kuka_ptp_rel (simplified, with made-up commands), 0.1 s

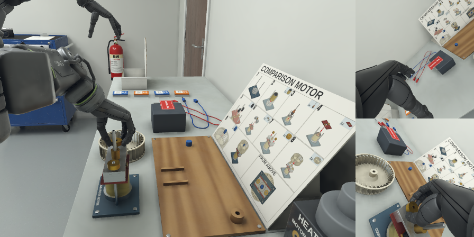R joints 100 35 -103 128 55 -69 78, 438 -23 977, 1 -1 -100, 91 43 0, 19, tips 12 23 104, 18 55 105, 4 55 105, -10 49 102, -23 51 91. L joints 43 115 -20 118 107 -67 19, 383 421 1169, 0 0 -100, -100 0 0, 81, tips 13 10 103, 18 -89 104, 3 -90 105, -11 -90 102, -24 -88 86. Torso joints 704. Base. Camera 487 -562 1266, 16 90 -40, 99 -16 4

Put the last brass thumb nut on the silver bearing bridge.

R: PTP_REL {A1 -0.13, A2 0.01, A3 -0.06, A4 -0.02, A5 -0.18, A6 0.04, A7 0.02}
R: GRIP(4.6)
